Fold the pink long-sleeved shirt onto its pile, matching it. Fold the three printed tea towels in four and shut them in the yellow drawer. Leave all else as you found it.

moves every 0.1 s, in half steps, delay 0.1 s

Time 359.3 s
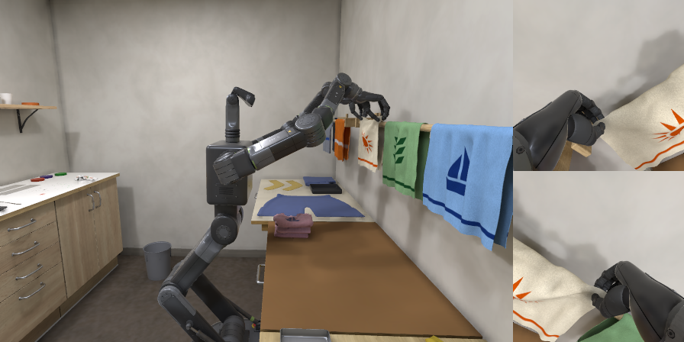C510 R630503579537593497593463494002t516541621i521557624m504559624r488560621l472558609e548512530 L634503644538593497408538506000t515458622i520443624m504443624r487440621l472443609e547520682

R494490498 L494490498
R492490497 L492490497
R494492498t500503499m500498500l500499500 Li500503499
Ri500497500
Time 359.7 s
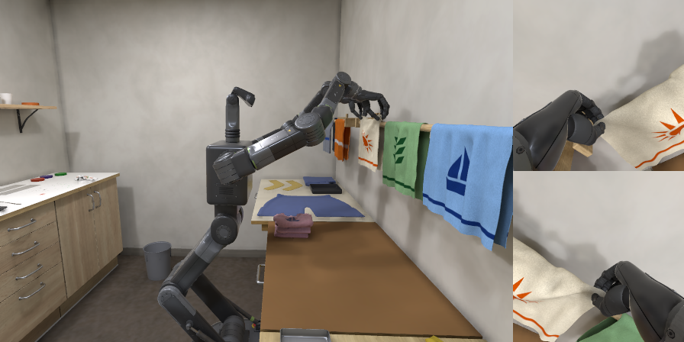C510 R629502579537593497593463494001t516542622i521557624m504559624r488560621l472558609e548511530 L633502645538593497408538506000t516458622i520442624m505443625r487440621l472444609e547520682

Rt500504499
Rl500499500
Ri499496499m500498500
Rt500505499l500498500
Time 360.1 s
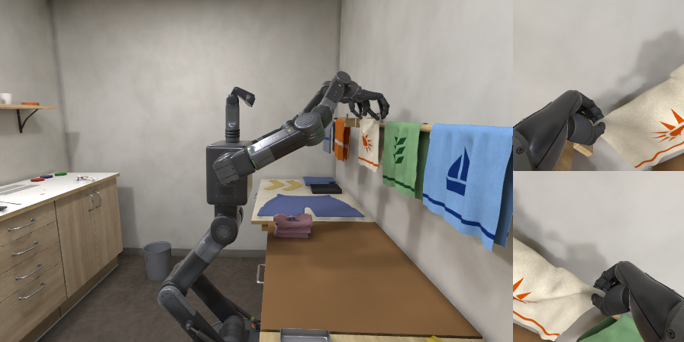C510 R629501579537593497593463494001t516542622i521557625m504558625r488560621l472557609e548511531 L633502645538593497408538506000t516458622i520442624m505443625r487440621l472444609e547520682

Rt500505498
Rt500506498m501497499
Ri500495499l500499500
hold
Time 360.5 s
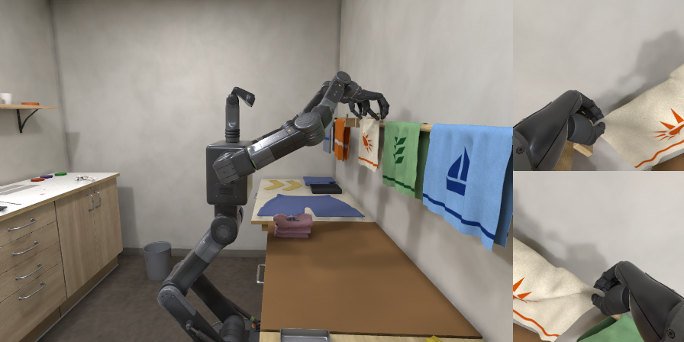C510 R629501579537593497593463494001t516541623i521556625m504558625r488560621l472555609e548511531 L633502645538593497408538506000t516458622i520442624m505443625r487440621l472444609e547520682

Ri500495498
Rt500507498
hold
hold
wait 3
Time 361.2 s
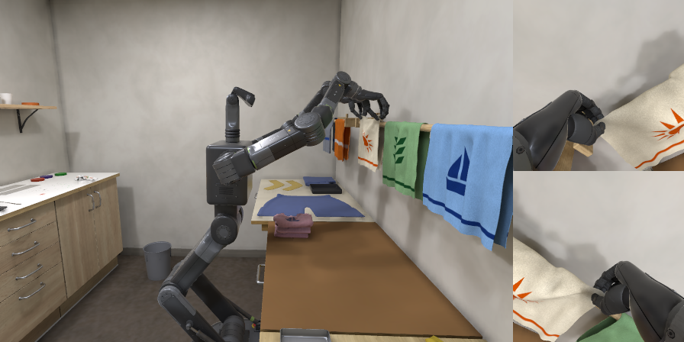C510 R629502579537593497593463494000t516542623i521557625m504558625r488560621l472555609e548511531 L633502645538593497408538506000t516458622i520442624m505443625r487440621l472444609e547520682

R494490498500500498500m500497499 L496488498
R494482498500500496500t501510497i500493498m500496499r500499500 L494482498500500496500t501493498i500505499m500503499
R492474497500500494500t501510496 L492472497500500494500t501492497
R490468497501500492500t501511496i499492497l500499500 L490468497501500492500i500506498l500501500
R488462499499500490500i499491497m500495498r500499500 L488460497499500490500t501491497m500504499
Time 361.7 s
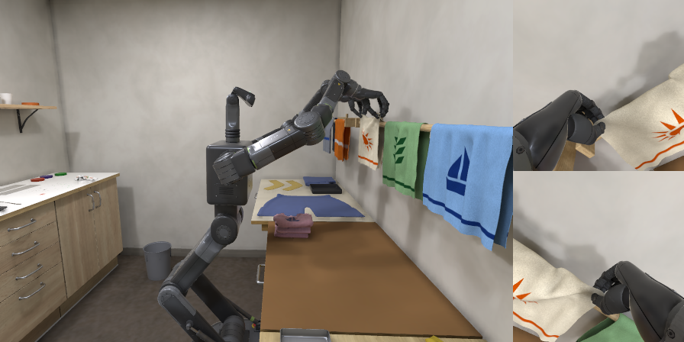C510 R629499579539592497592461494000t516542623i521557625m504558625r488559621l472555609e547510531 L633499645539592498408539506000t516457622i521443625m504443625r487440621l472444609e547519682

R486456497499500488500 L488458497499500490500i500506498
R486454497499500488500 L486452497499500488500e490482501
R484450497499500488500r500499500 L484450499499500488500l501501500
R482448499499500486500t501512495l500499500 L480448498499500486500i499507498m500505498
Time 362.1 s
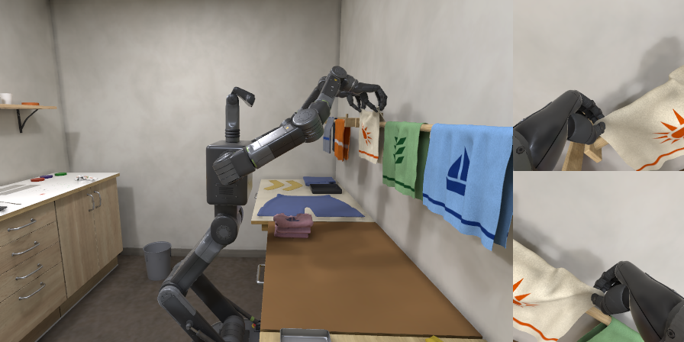C510 R628492579545589497589455494000t516542623i521557625m504557625r488558621l472554609e546507531 L632492645545589497411545506000t516457622i521443625m504443625r487440621l472445609e546516681

R480446500499500484500 L480446498499500484500
R478448498499500482500r500499500 L478446498499500482500
R478448496499500482500e489480489 L478446498499500482500t501490496l500501500
R476448498499500482500 L476448498499500482500
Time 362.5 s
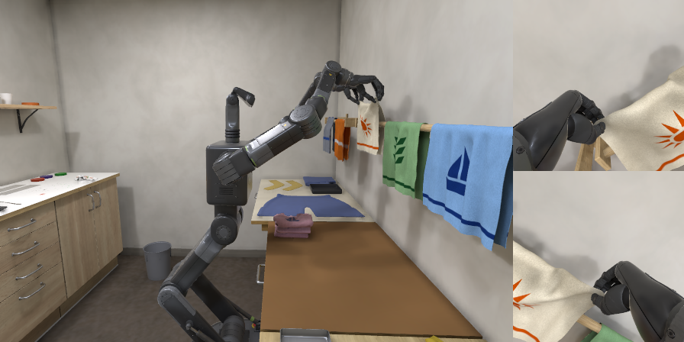C510 R625482580554584496584446495000t516542623i521557625m504557625r488557621l472553609e544504531 L629482645554584496416554505000t516458623i520443625m504444625r487440621l473446609e544513682

R476446498499500482500r500499500 L476448498499500482500
R472448500499500482500 L474448500499500482500
R472450500499500482500 L472448500497500482500
R470454500499500482500r500499500 L470452500497500482500
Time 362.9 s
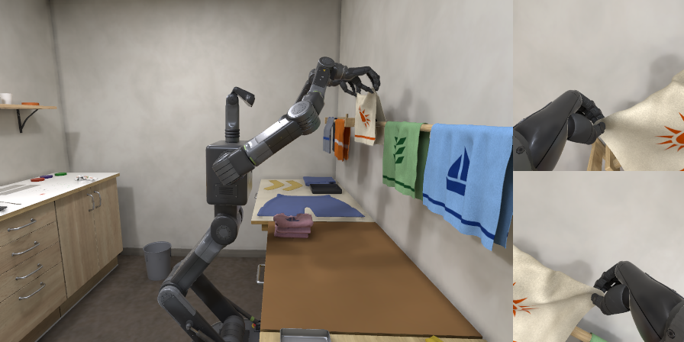C510 R621472580564577496577436495000t516542623i521557625m504557625r488556621l472553609e542501529 L625472645564577496423564505000t516457623i520443625m504444625r487440621l473447609e542512684

R470456498500500480500 L468456497500500480500
R468460497499500482500 L466460499499500482500
R464464499499500484500r500499500 L464464499499500484500
R458466501499500486500 L460464501499500484500
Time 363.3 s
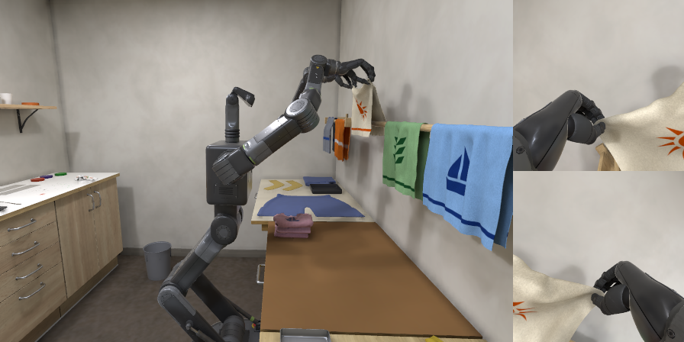C510 R616464580573569496569427495000t516542623i521557625m504557625r488555621l472553609e541499526 L620464645572569495431573504000t516457622i520443625m504444625r487440621l473447609e540511686

R454466500499500486500 L454466498499500486500e482496519
R450470500499500486500r500499500 L448468500499500486500
R446474500499500486500 L446474500499500488500
R444482500499500488500e490490479 L446482500499500488500
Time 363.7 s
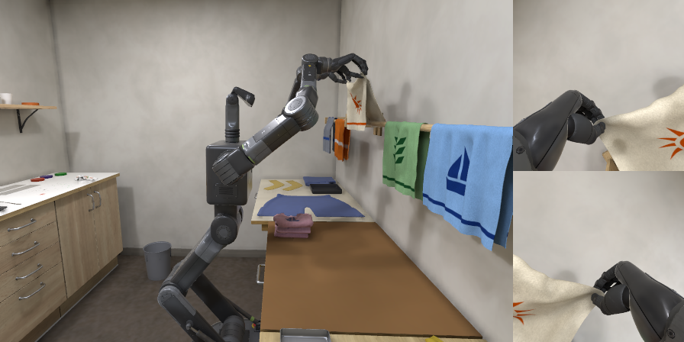C510 R609457580579562495561421496000t516542623i521557625m504557625r488555621l472553609e539497524 L613457646579561495439579504000t516457622i520443625m504444625r487440621l473447609e537511689

R448490500499500490500r500499500e490490479 L448490500499500490500
R452500500499500492500 L452498500501500492500
R456506501 L456506501500500494500
R460510499500500496500r500499500 L460512501
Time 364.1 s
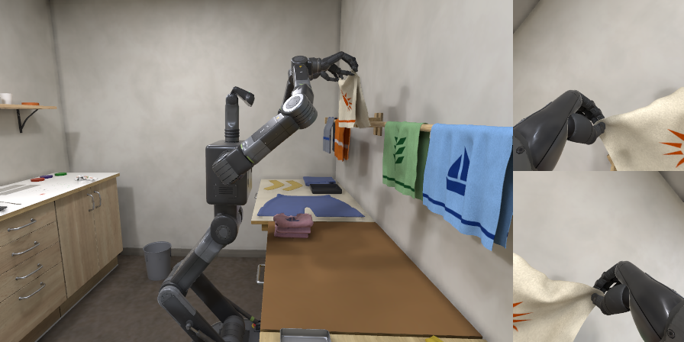C510 R599455581583555495555417497000t516542623i521557625m504557625r488553621l472553609e537495520 L603455646583555495445583503000t516457622i520443625m504444625r487440621l473447609e534512693

R466512499 L466512499500500498500
R472514500500500498500 L472512500500500498500
R478512498500500498500r500499500 L478510498
R486506497 L486506497
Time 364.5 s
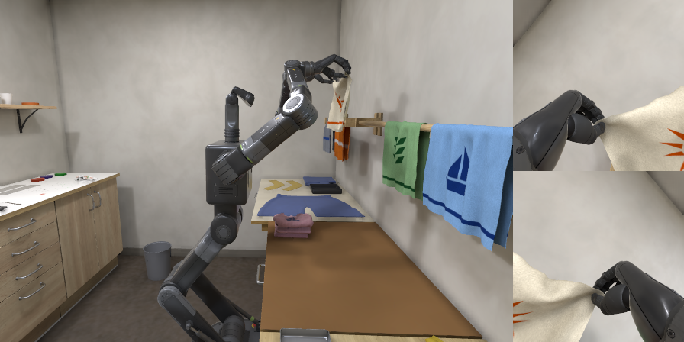C510 R592458582584553495553415497000t516542623i521557625m504557625r488553621l472553609e538496517 L596458647585553495447585503000t516457622i520443625m504444625r487440621l473447609e532515698

hold
Rr500499499 L496498496
hold
R496498498
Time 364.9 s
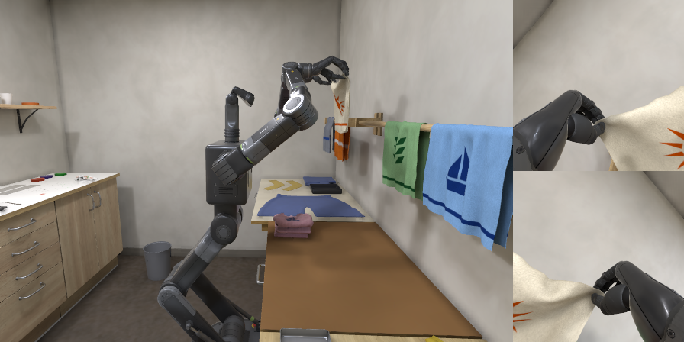C510 R591459581585553495553415497000t516542623i521557625m504557625r488552621l472553609e538496517 L595459647584553495447585503000t516457622i520443625m504444625r487440621l473447609e532515698

hold
Rr500501501
hold
R496498496
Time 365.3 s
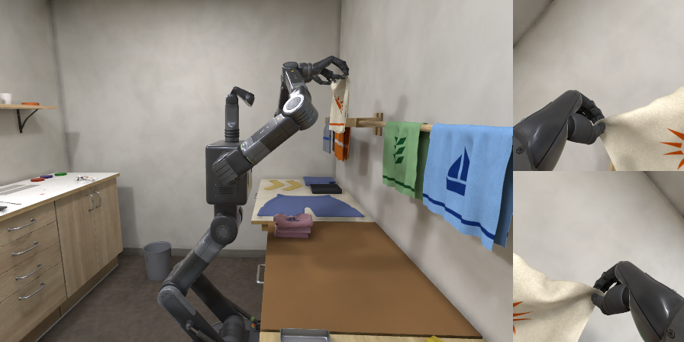C510 R591459582585553495553415497000t516542623i521557625m504557625r488552621l472553609e538496517 L595459647584553495447585503000t516457622i520443625m504444625r487440621l473447609e531515698

Rr500499500
hold
hold
hold
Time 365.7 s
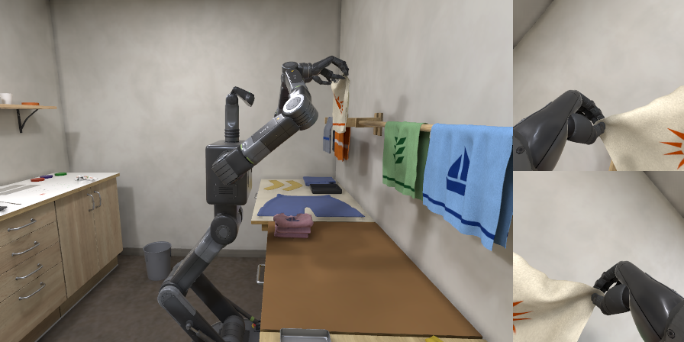C510 R591459581585553495553415497000t516542623i521557625m504557625r488551621l472553609e538496517 L595459647584553495447585503000t516457622i520443625m504444625r487440621l473447609e531515698

hold
Rr500499500
hold
hold
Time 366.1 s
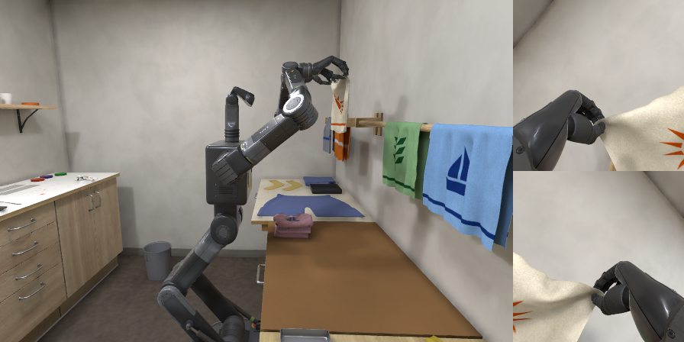C510 R591459581585553495553415497000t516542623i521557625m504557625r488551621l472553609e538496517 L595459647584553495447585503000t516457622i520443625m504444625r487440621l473447609e531515698

hold
hold
Rr500499500
hold
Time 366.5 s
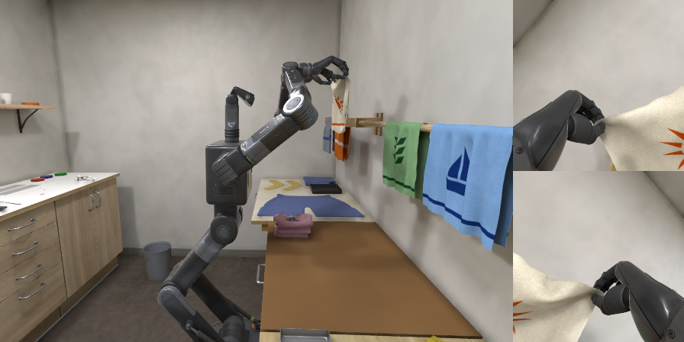C510 R591459581585553495553415497000t516542623i521557625m504557625r488550621l472553609e538496517 L595459647584553495447585503000t516457622i520443625m504444625r487440621l473447609e531515698

hold
hold
hold
hold
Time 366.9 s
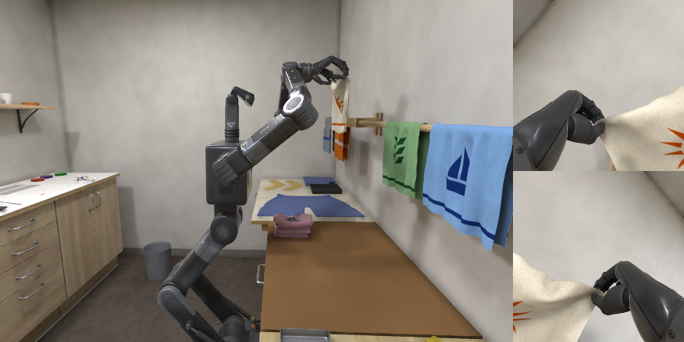C510 R591459581585553495553415497000t516542623i521557625m504557625r488549621l472553609e538496517 L595459647584553495447585503000t516457622i520443625m504444625r487440621l473447609e531515698

B497496500
B490488500
R494498494 B480477501
B471467501
